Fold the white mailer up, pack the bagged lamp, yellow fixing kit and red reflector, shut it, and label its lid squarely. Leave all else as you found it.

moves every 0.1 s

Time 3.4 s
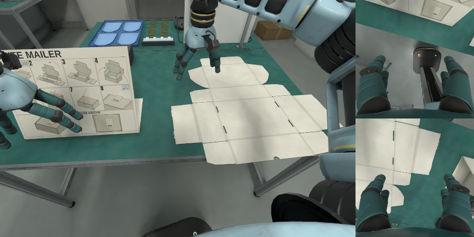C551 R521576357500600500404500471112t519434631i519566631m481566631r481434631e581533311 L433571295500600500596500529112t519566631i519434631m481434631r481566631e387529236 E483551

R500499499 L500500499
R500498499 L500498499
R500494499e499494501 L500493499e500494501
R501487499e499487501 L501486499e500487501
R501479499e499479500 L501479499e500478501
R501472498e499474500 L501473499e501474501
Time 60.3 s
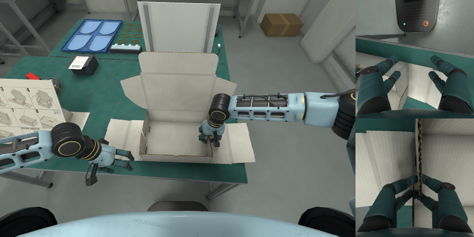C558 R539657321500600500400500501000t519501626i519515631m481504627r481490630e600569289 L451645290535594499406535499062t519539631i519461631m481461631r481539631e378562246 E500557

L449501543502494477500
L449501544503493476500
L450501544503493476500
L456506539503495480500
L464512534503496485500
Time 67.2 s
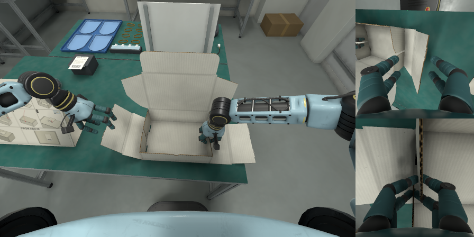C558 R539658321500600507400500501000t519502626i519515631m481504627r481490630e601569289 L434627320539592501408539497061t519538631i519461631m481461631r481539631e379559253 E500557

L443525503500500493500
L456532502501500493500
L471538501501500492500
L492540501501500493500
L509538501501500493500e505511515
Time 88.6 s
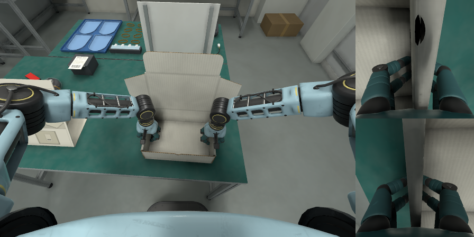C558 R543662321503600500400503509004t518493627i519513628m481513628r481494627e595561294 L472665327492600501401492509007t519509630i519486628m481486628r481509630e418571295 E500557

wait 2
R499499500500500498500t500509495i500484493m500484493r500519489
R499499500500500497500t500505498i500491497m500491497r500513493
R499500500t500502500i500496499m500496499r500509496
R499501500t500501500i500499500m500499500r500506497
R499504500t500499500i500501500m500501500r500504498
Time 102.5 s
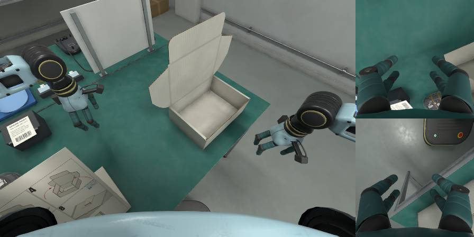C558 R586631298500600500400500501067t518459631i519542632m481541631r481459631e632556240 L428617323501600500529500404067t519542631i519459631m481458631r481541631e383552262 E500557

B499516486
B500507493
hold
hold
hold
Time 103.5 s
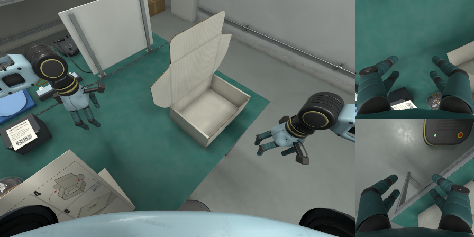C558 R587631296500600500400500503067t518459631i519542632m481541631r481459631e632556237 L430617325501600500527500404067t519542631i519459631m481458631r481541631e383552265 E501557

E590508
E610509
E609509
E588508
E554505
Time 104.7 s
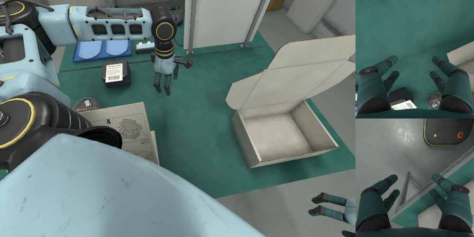C561 R610630240500600500419500558067t518459631i519542632m481541631r481459631e615555166 L495616350501600500469500405067t519542631i519459631m481458631r481541631e423551326 E535560

L467503500
L447505501i500493500r500507500
L434506501
L427507501
L425507501
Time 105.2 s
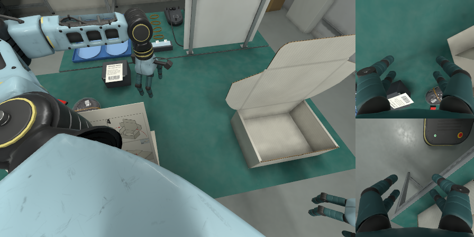C561 R610630240500600500419500558067t518459631i519542632m481541631r481459631e615555166 L476618351501600500469501405082t519549631i519451631m481450631r481549631e409554315 E535560

L424507501
L424507501e469506450
L424507501e474507451
L424508501e479507454
L424508501e484504459
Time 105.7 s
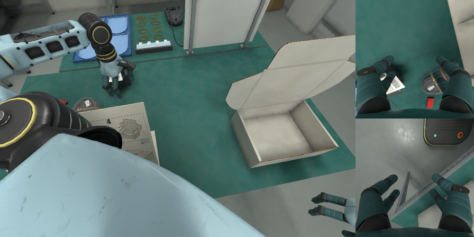C561 R610630240500600500419500558067t518459631i519542632m481541631r481459631e615555166 L446621352501600500469501405082t519549631i519451631m481450631r481549631e396556295 E535560

L423508501e487504461
L423507501e491503468
L423507501e493503471
L424508501
L424508501
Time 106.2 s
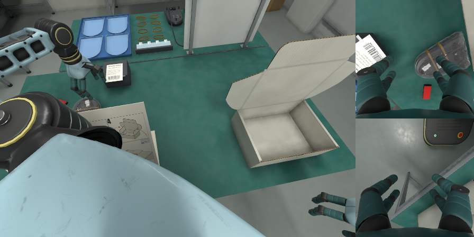C561 R610630240500600500419500558067t518459631i519542632m481541631r481459631e615555166 L416624353501600500469500405082t519549631i519451631m481450631r481549631e392558282 E535560

L424508501
L423508502
L423509502e501504501
Re500500500 L424510502
L425512502
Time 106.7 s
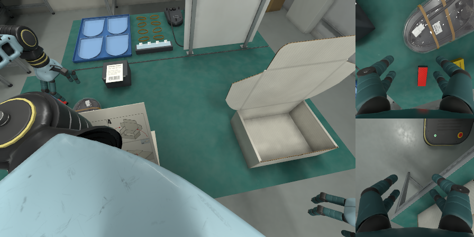C561 R611630240500600500419500558067t518459631i519542632m481541631r481459631e615555167 L386628355502600500469500405082t519549631i519451631m481450631r481549631e392559280 E535560

L428515501
L441519501
L457524501
L475520501
hold
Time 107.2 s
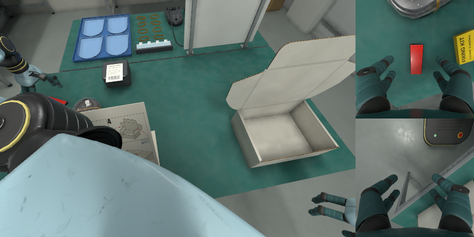C561 R611630240500600500419500558067t518459631i519542632m481541631r481459631e615555166 L364636355502600499469500405082t519549631i519451631m481450631r481549631e394561288 E535560

hold
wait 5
L501499499
hold
hold
hold
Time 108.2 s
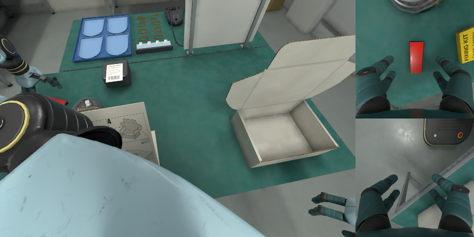C561 R611630240500600500419500558067t518459631i519542632m481541631r481459631e615555166 L363637355500600500469500405082t519549631i519451631m481450631r481549631e394561289 E535560

Le500494501
Le500489503
Le501482505
Le501481508
Le501479508
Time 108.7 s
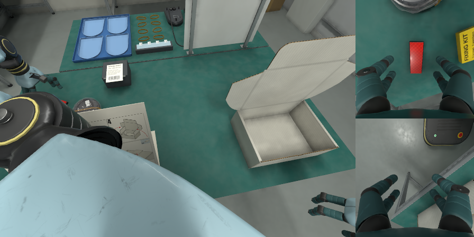C561 R611630240500600500419500558067t518459631i519542632m481541631r481459631e615555166 L363637355500600500469500405082t519549631i519451631m481450631r481549631e394557290 E535560

Le502481508
Re500501501 Le503483508
hold
hold
hold
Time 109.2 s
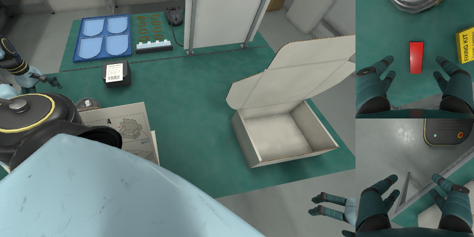C561 R611630240500600500419500558067t518459631i519542632m481541631r481459631e615555166 L363637355500600500469500405082t519549631i519451631m481450631r481549631e395552293 E535560

hold
hold
L497511498t500496500i500504500m500503500r500497500
L495522498500501500500t500495500i500506500m500505500r500495500
L495531498t500494500
L496531499t500495500i500506500m500505500r500495500
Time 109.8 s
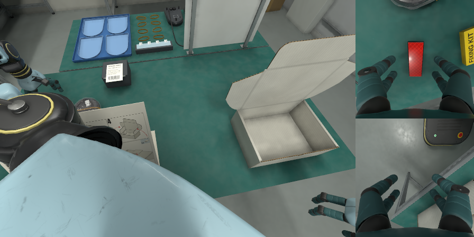C561 R611630240500600500419500558067t518459631i519542632m481541631r481459631e615555166 L362642355501600500468500405073t519545631i519455631m481454631r481546631e396554296 E535560

L498526499t500495500i500506500m500505500r500495500
L499520499t500495500i500505500m500505500r500495500
Lt500495500i500505500m500505500r500495500
L500505499t500495500i500505500m500505500r500495500
Lt500495500i500505500m500505500r500495500
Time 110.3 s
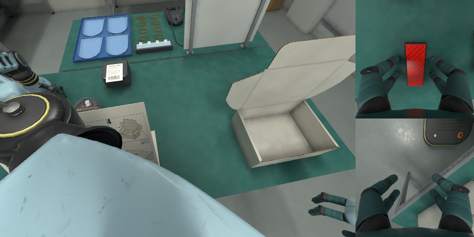C561 R611630240500600500419500558067t518459631i519542632m481541631r481459631e615555166 L361650355501600500468500405059t519537631i519462631m481460631r481539631e399557301 E535560

Lt500495500i500505500m500505500r500495500
Lt500495500i500505500m500505500r500495500
Lt500495500i500505500m500505500r500495500
Lt500495500i500505500m500505500r500495500
Lt500495500i500505500m500505500r500495500
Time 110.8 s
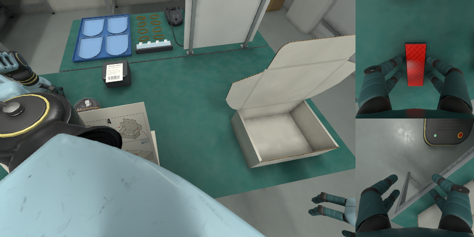C561 R611630240500600500419500558067t518459631i519542632m481541631r481459631e615555166 L361650355500600500468500405044t519530631i519469631m481466631r481533631e399557301 E535560

Lt500495500i500505500m500505500r500495500
L500500499t500495500i500505500m500505500r500495500
Lt500498500i500501500m500505500r500495500
Lt500501500m500505500r500495500
L501492499m500505500r500495500
L502477500m500505500r500495500
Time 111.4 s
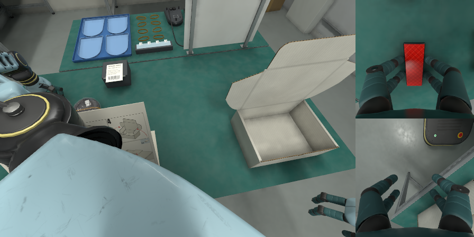C561 R610630240500600500419500558067t518459631i519542632m481541631r481459631e615555166 L361650355500600500468500405039t519527631i519472631m481472631r481526631e399557301 E535560

L509461502t500499500m500501500r500499500
L521448507t500494499i500509498m500508498r500491498
L534443513t500489497i500516496m500516495r500484495
L543442517500499500500t500486496i500521494m500521494r500478493
L548445519500498500500m500520494r500479493
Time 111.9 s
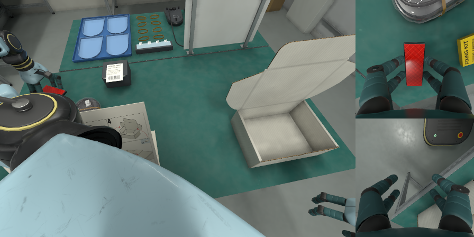C561 R611630240500600500419500558067t518459631i519542632m481541631r481459631e615555167 L370632359500600500468500405034t519524631i519474631m481474631r481525631e395549292 E535560

L551447520500497500500
L553449520500497500500t500488497
L554450520500497500500m500520494
L557453517500497499500
L561457513500496499500
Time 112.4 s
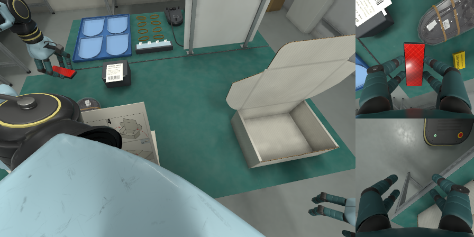C561 R611630240500600500419500558067t518459631i519542632m481541631r481459631e615555166 L391612367499600500472500404034t519524631i519474631m481474631r481524631e395545291 E535560

L564461506500496499500
L567466499500495499500
L569471492500495499500
L570476487500495499500
L571480482499496499500e502505507
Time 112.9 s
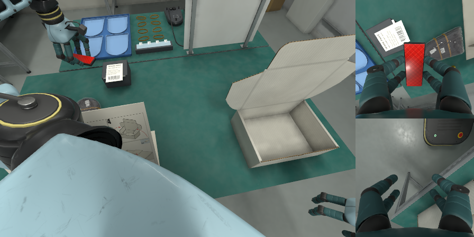C561 R610630240500600500419500558067t518459631i519542632m481541631r481459631e615555166 L417598367500600501479501402034t519524631i519474631m481474631r481524631e395544293 E535560

L571484478499496499500
L571487474499495499500
L570490471500495499500
L569493468500495499500
L569496466499495499500
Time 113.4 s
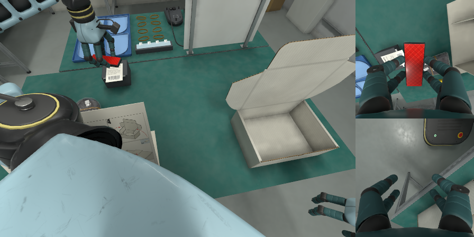C561 R610630240500600500419500558067t518459631i519542632m481541631r481459631e615555166 L445593357499600501485501401034t519524631i519474631m481474631r481524631e397546297 E535560

L568499464499495499500
L567501463499494499500
L566502462499494499500
L566503460499494499500
L565504459499495499500
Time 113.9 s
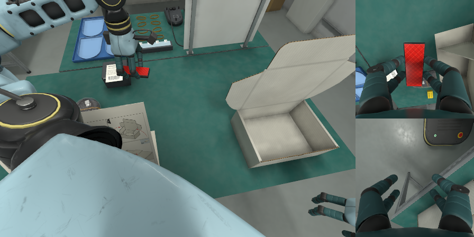C561 R610630240500600500419500558067t518459631i519542632m481541631r481459631e615555166 L471593343499600501493501400034t519524631i519474631m481474631r481524631e404550309 E535560

L564505459499495499500
L564506458499495499500e546518544
L564507458500495499500e554519543
L564507458500495499500
L564507459500495499500
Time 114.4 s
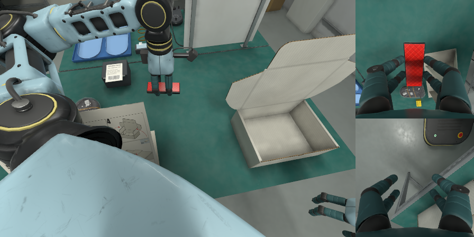C561 R610629240500600500419500558067t518459631i519542632m481541631r481459631e615555166 L497596327499600501500501400034t519524631i519474631m481474631r481524631e422557326 E535560

L564508459499495499500
L564508460499495499500
L565509460500495499500e576503518
L565509461500495499500e577499511
L565510462500496499500e576498504
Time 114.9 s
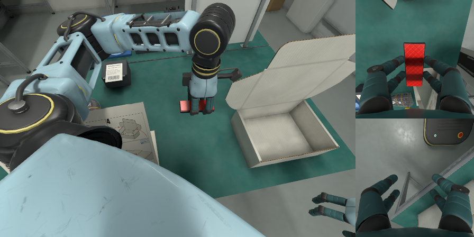C561 R610630240500600500419500558067t518459631i519542632m481541631r481459631e615555166 L522599312499600500508500400034t519524631i519474631m481474631r481524631e452561336 E535560

L565511464500496499500e577502496
L566511465500496499500e574503490
L567512467500496499500
L567514470500496498500
L568516474500497498500
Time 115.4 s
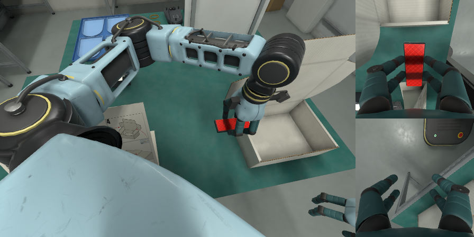C561 R610630240500600500419500558067t518459631i519542632m481541631r481459631e614555166 L549604298499600500513500401034t519524631i519474631m481474631r481524631e482562332 E535560

L568519481500497498500
L568523490
L567527499501498498500
L565531506
L556534509
